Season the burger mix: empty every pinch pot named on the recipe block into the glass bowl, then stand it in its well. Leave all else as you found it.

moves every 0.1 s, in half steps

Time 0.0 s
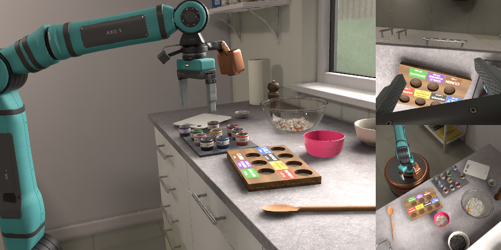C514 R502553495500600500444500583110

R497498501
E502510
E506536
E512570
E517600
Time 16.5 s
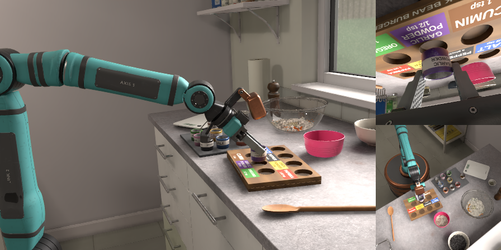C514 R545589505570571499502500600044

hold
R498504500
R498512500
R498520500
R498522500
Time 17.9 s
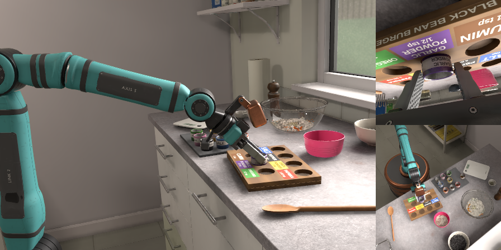C514 R545594504571571499502500600056

hold
hold
R498494502
R498480502
R496462504
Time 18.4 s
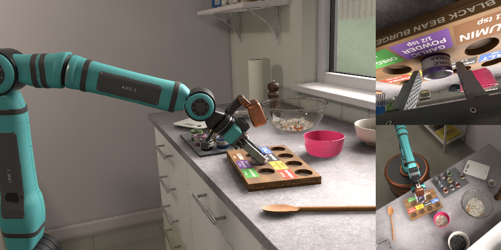C514 R545593505570571499502500600056

R490444514
R481436532500496500500
R465444561500486500500
R453454587500472500500
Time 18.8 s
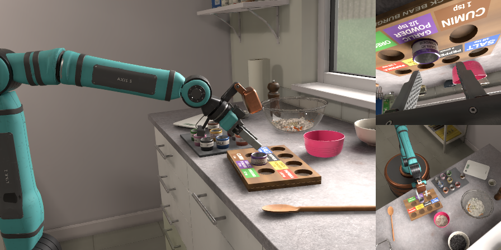C514 R542584510570571501498500600056

R442468608500460500500
R437476620500454498500
R432484624500450498500
R431490627500450500500
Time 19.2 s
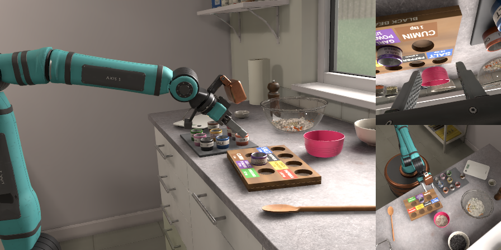C514 R533581529568571518474501597056

R430494627502450500500
R430498627502450501500
R428500627502450501500
R427504625502450501500
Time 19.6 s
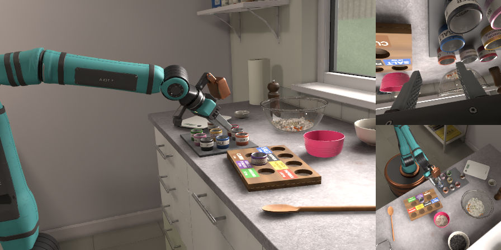C514 R523581546562571533452501588056

R429506627502450501500
R428510625502450501500
R427512623502450501500
R428516620502450501500
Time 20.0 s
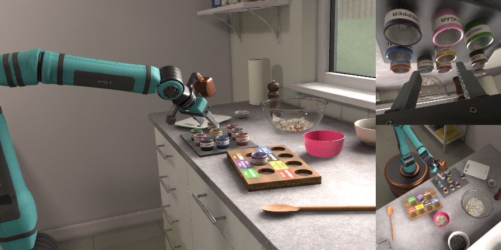C514 R511582569549571550428500570056

R431520612503452500500
R441520599501458499500
R458516569502470499500
hold
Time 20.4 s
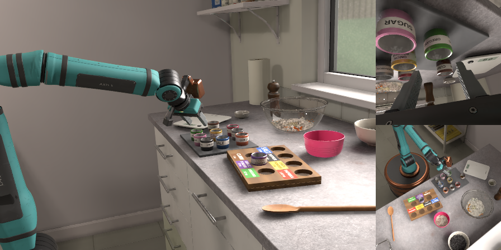C514 R502586584538571560415501553056

R489502512501494502500
hold
R497498499
hold
R500506500
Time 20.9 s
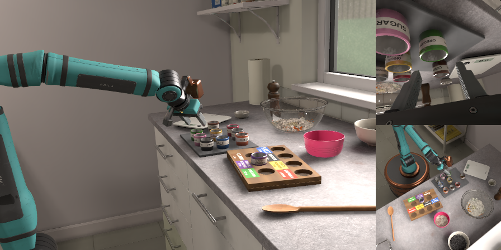C514 R501586584536571561414500552056

R498520501
R498536501
R497546499
R497540499
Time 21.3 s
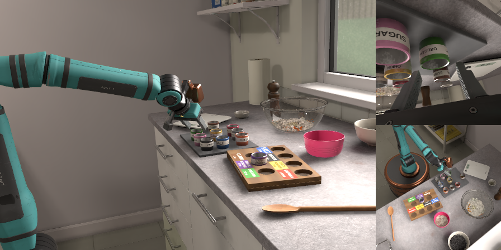C514 R501591585536571561414500551056

R499524498
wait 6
R499498498
hold
hold
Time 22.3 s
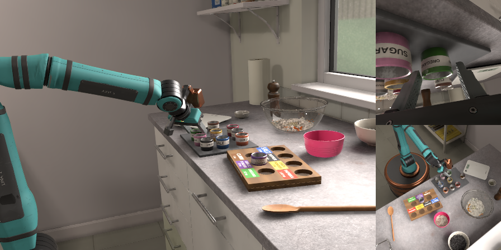C514 R502594584536571561414500552056

R499498498500500500482
hold
hold
hold
R497486499
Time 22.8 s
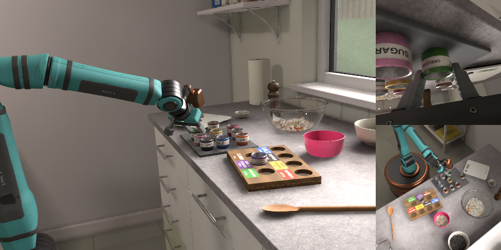C514 R502594584536571561414500552044

R497468499500500500492
R500442500
R503420501
R519406505499502498500
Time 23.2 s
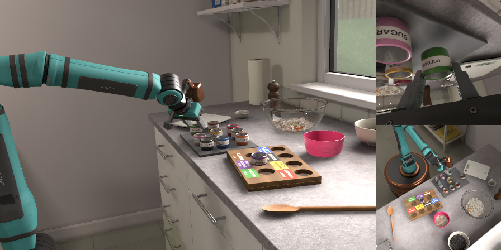C514 R502587584536571560414500552044

R543400509500508500500
R574404514502514499500
R602414517502518499500
R620426520502520499500
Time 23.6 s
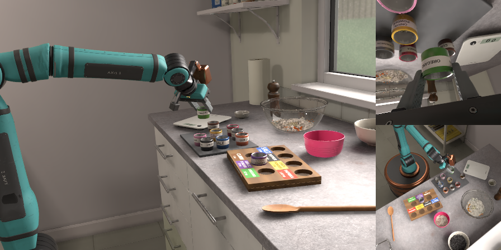C514 R511572586539571558417500556044

R631438522499520498500
R636450525499520498500
R641460526500520497500
R641468525502520499500
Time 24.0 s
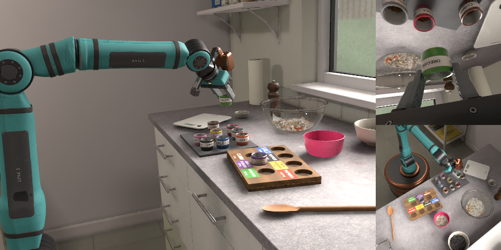C514 R533564590545571553424500565044

R643474525502520499500
R642478525501520499500
R644482526500520497500
R642486525500520497500
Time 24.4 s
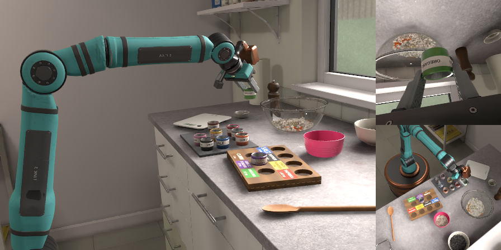C514 R557560594551571548432499573044

R638488525500520497500
R613492520501516499500
R569494514
R529496505
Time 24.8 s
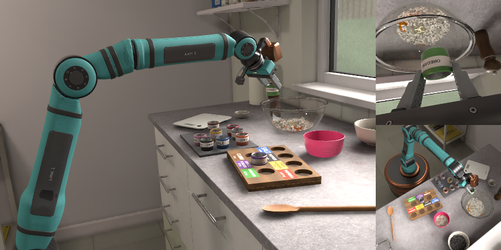C514 R577560598555571543439499579044

hold
hold
hold
hold
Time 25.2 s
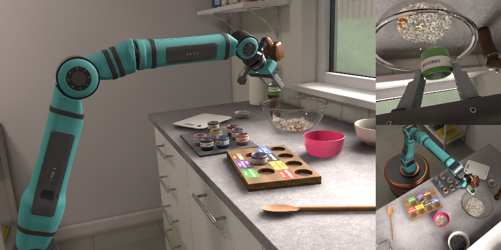C514 R577559598556571543439500579044

hold
hold
R496496502
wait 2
R500496503514518511500
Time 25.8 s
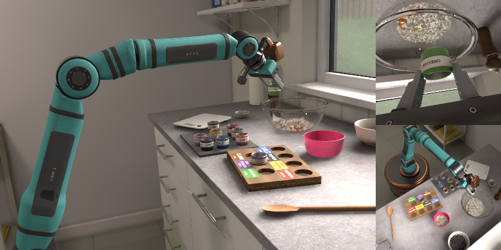C514 R577559598556571543439500579044

R505496504530536523500
R511496506550558540500
R517494507562570548500
R524490511569578554500
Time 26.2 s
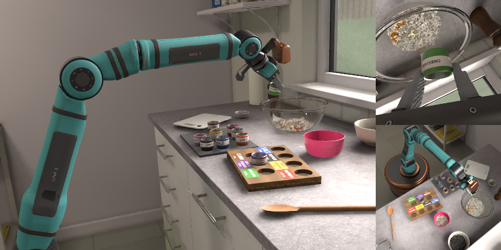C514 R579559599555571545469467589043

R530486512573580554500
R535484516576580556500
R538478517578580556500
R541474517580578558500
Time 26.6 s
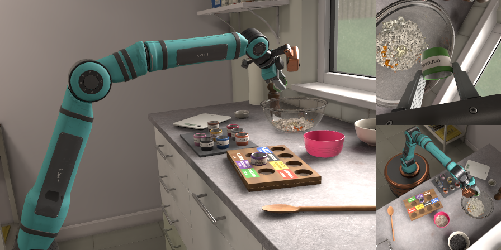C514 R585557601554568550523431569043

R543472519582576558500
R544470519587572559500
R545466520589568559500
R542462520593562559500
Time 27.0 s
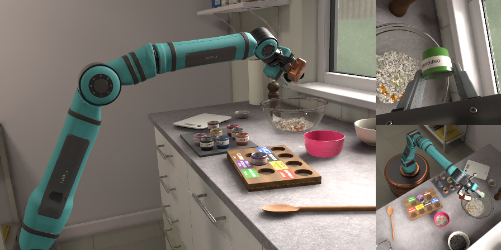C514 R592553604555561557561424522043

R536458519596556558500
R524456517601546555500
R513454511604538551500
R504456507603528540500
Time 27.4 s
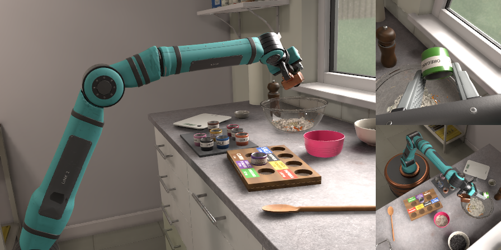C514 R597546607556540573581457461043

R500460504598522530500
R499468503591516517500
R498474501579508503500
R499478498569504491500
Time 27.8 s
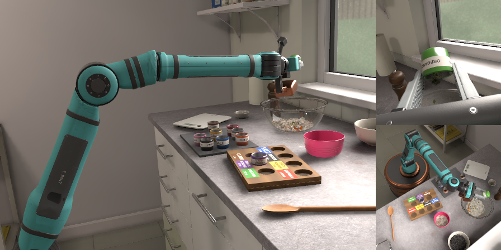C514 R598541608560507580580490441043

R498482497549502489500
hold
hold
hold
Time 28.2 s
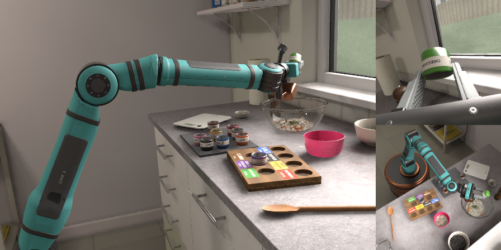C514 R598540607561491579579496439043

hold
hold
R483500468481502495500
R467504434463502488500
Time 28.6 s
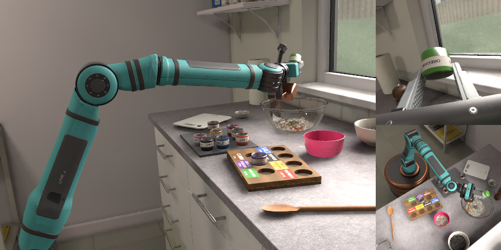C514 R597541605561494579579493439043

R452506398440504478500
R443510380427504471500
R440516370413502459500
R436520360403498451500
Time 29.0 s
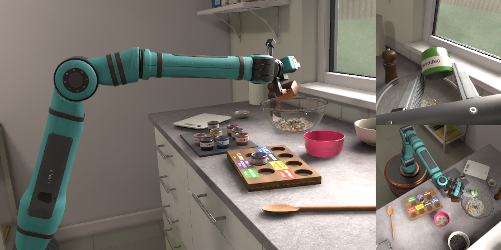C514 R588543586563514576573456448043

R435522354395492445500
R436526355392488443500
R437528356391484443500
R439528359388480445500
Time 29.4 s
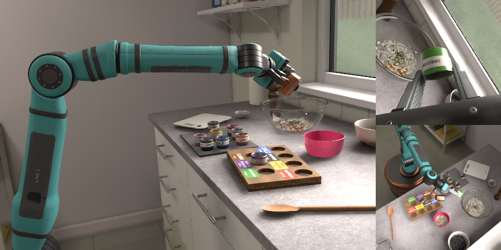C514 R579547563567536565554416492043

R438530359387476447500
R438532357385474452500
R438538353386470456500
R435542349385470463500
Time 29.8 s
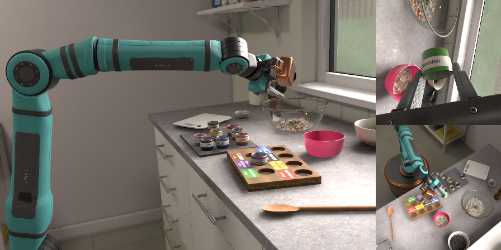C514 R569553539571553546527419552043

R433548347387470472500
R432552346390472479500
R433554348398478489500
R435560350408484495500
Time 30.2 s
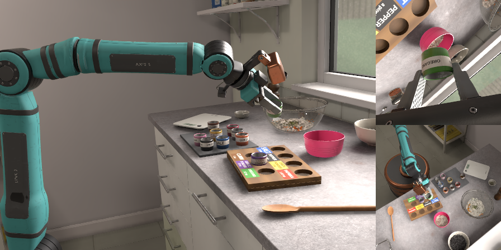C514 R559561515573565521508461592043

R439564360422494502500
R444566372436502505500
R451570391454508507500
R460572412468510506500
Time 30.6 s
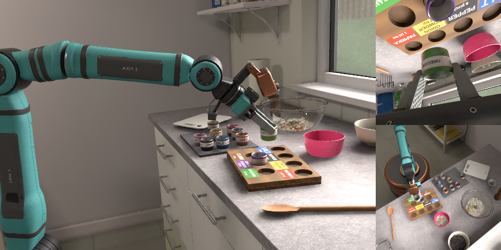C514 R550572494571570498508495600043

R469574436
R480576460
R488570479498502500500
R493560493
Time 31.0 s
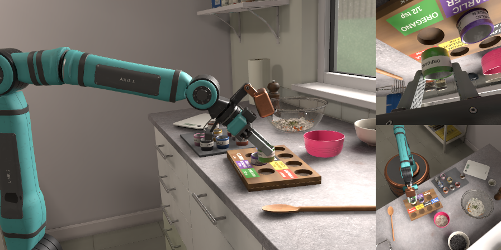C514 R547585487570571492511500599043

R496538498
R496520500
hold
hold
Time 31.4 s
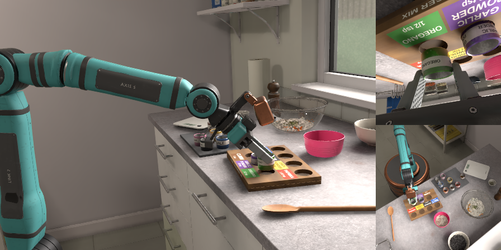C514 R547589487570571492511500599043

hold
R498504500
R498512500
R498520500
R498522500
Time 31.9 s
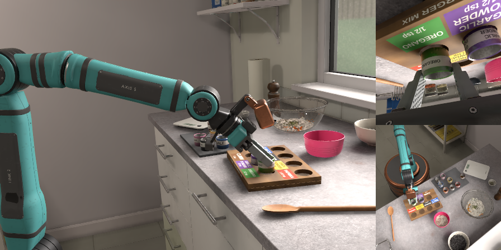C514 R547591487570571492511500599043

R498520500
R498516500
hold
hold
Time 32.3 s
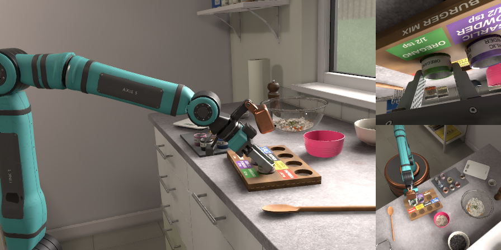C514 R547594487570571492511500599044

R496498500
hold
hold
R496498500500500500511
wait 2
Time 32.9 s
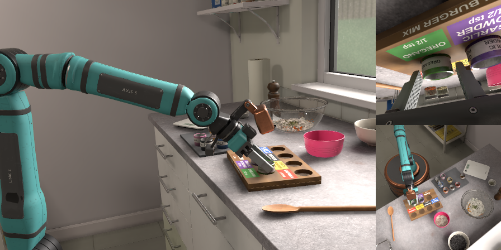C514 R547594487570571492511500599054

hold
R498486500
R498468500
R493448509
R483436526500498500500
